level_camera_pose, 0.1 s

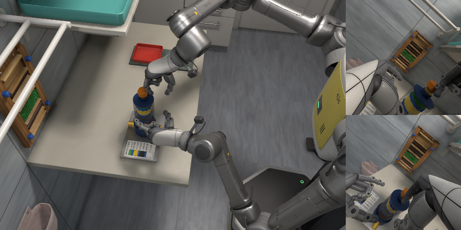R -27 801 731, -1 100 0, -100 -1 3, 24, tips 14 21 134, 18 74 135, 7 47 80, -11 44 71. L -49 859 668, -38 23 90, 92 0 39, 62, tips 10 2 134, 16 -105 135, 7 -47 80, -11 -43 71. Camera 1033, 2 79 62, 100 -3 0
R493700433499600500400499503024t500500500i500500500m500500500r500500500 L488715417462523590592500539062t500500500i500500500m500500500r500500500

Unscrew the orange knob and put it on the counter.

R491701437500600500400500503026i498506501 L487715417462523590592500539062
